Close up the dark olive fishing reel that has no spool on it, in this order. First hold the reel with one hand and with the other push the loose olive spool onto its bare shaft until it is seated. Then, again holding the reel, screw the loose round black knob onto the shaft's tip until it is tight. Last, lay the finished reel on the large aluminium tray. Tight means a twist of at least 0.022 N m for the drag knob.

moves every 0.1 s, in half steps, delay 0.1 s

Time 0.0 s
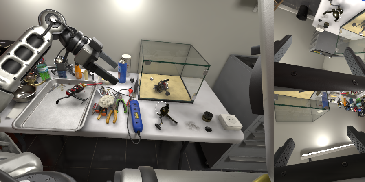C538 R589530343453552571419506442110e660553283 L490566353577563504489507599110e422568294

hold
R492514501500500496500
R478536504501500488490
R461558508502498480500
R451574509502498474486
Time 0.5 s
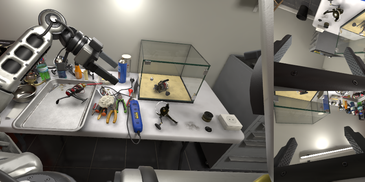C538 R584537344457556571420513441100e659554286 L490566353577563504489507599110e422568294

R447584511501498470500
R447586511501496468485
R445586511499496470500
R445586509499496470485
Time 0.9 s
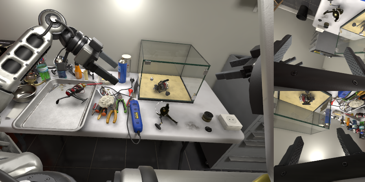C538 R572556347469564570427531439071e650557299 L490566353577563504489507599110e422568294

R447584509499496470500
R447584509497494470486
R449586513497494472500
R448586515497494472500
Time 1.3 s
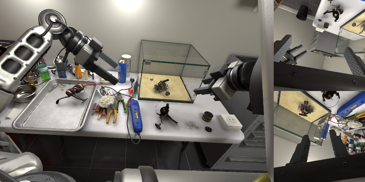C538 R560575349482571568438546436042e637562311 L490566353577563504489507599110e422568294

R452586516495494471500
R454588518495494471500
R461588526495494471500
R469586533495494473500
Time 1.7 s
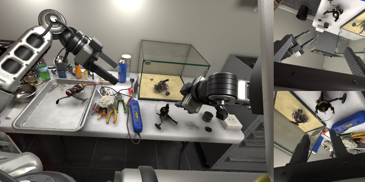C538 R550594354496576564453555431042e623568318 L490566353577563504489507599110e422568294

R479574534494494481500
R491554529497496490500
R498530520
R501512508
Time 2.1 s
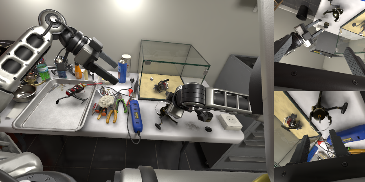C538 R548607360502578562460558429042e618571320 L490566353577563504489507599110e422568294

hold
hold
R500502502500500500480
R501518514
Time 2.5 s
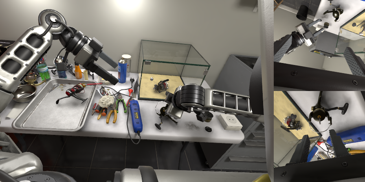C538 R548607361502578562460558429039e618571319 L490566353577563504489507599110e422568294

R499538528500500500494
R500554538
R500560544
R500562546
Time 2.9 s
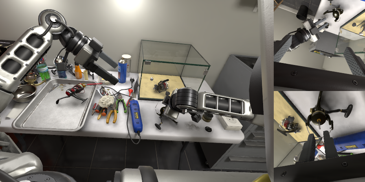C538 R548616367502578562460558429018e618574319 L490566353577563504489507599110e422568294

R500556544
R501544534
R500530524
R499518512
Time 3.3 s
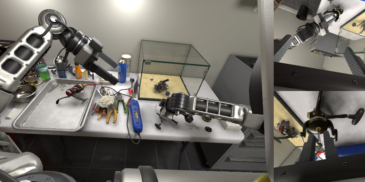C538 R548628377502578562460558429018e615579318 L490566353577563504489507599110e422568294

R500506504
R500500502
hold
R500500500500500500482
hold
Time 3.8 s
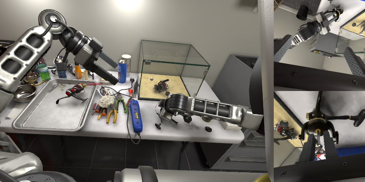C538 R548629377502578562460558429013e614579318 L490566353577563504489507599110e422568294

hold
R500500500
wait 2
R498472496 L506504503506506501500
R497444492498502502500 L513508507512514501500
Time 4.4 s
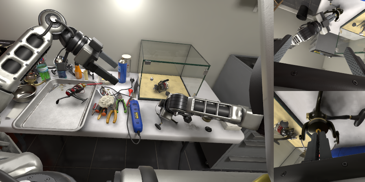C538 R548629377502578562460558429004e615578318 L490566353577563504489506599110e422569294

R497434492497514514500 L519512510516522502500
R497440492492530525500 L523514512520526500497
R497452492489540531500 L527518513522530500500
R497462492489546533500 L529518513524532500500
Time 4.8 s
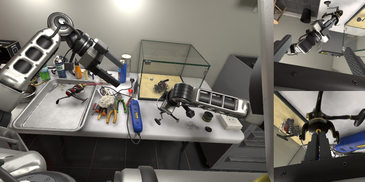C538 R547617375501581559447550432004e615575319 L494569355578563500504495600107e425570298

R499470492487548533500 L529518515526532498500
R501470492487550533500 L527518515526530498494
R501470490487550531500 L527518513524530496500
R501470490487550529500 L529516513524532496500
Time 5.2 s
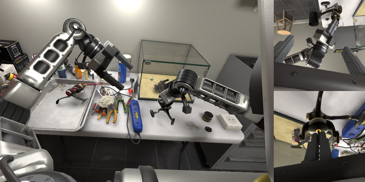C538 R547609373499587550412523458004e613577319 L501573358577563493530474592101e433573305

R501472488485552529500 L529518513524532496500
R503472486485554529500e492498503 L529518513524530496495
R505472486485554527500e501482506 L529518511525530494500
R507472485486554525500e505474509 L527518511525530494500
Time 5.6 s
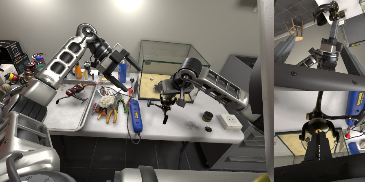C538 R548602370497591540400499495004e611576320 L508577361577562485549457575096e440575310

R510474483484554523500e509474507 L527520511525530494500
R510476481484554521500e518466506 L529520511525530492494
R514480479484556521500e524458504 L529518511525532492500
R516484475484556519500e526458502 L529520509525532492500
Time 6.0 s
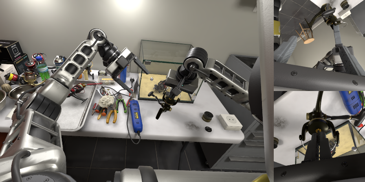C538 R549598367496595532406485531004e613571321 L513581363576561480560443556090e445576313

R518488476484556517500e528466499 L529520507525530490500
R519492474482556516500e522482496 L529520507525530490500
R519498474483558514500e523486494 L529518507525530490500
R520504476483558512500e525486492 L530520505525530490497
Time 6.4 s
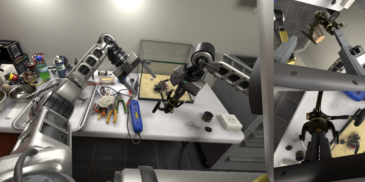C538 R553595361494597522431480569004e619564321 L520586365575560473566430528090e453577317

R520506476483558512500e521496492 L530522501523530488497
R521506474483558510500 L530522499523528488500
R521508474483558508500 L533524495521526490500
R520510478483556508500 L533524491517522490500
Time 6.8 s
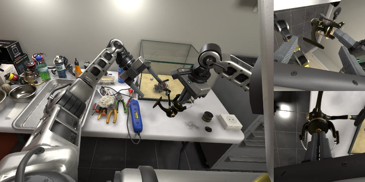C538 R557597356493599512469487594004e623563319 L527590365573559467563422500087e460577319

R516508481485544505500 L529522491511512493500
R511506487490532503500 L521516492504504498500
R503502494494516501500 L511508495
hold
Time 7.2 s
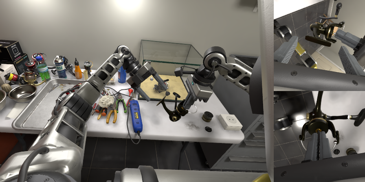C538 R561599351492600503505497600004e626566317 L533595363572559464558420486087e464580319

R500498500500500500500
hold
L500500498
L511510493
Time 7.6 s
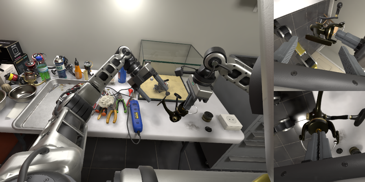C538 R561599351492600503506498600004e626566317 L533595363572559464558420486087e464580319

L521520488498500500496
L530526485
L530526483
L526524484
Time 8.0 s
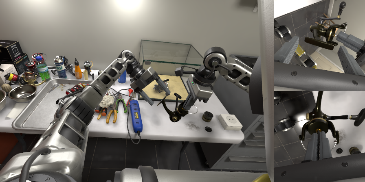C538 R561599351492600503506498600004e626566317 L538600360572558463558420487083e465584318

L519516490
L513508495
L504504498
hold
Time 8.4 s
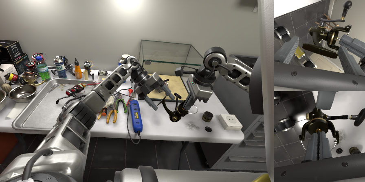C538 R561599351492600503506498600004e626566317 L542603358572558463558420487083e466585317

L500500500500500500460
L500500500500500500460
L500500500500500500460
L498500500500500500490
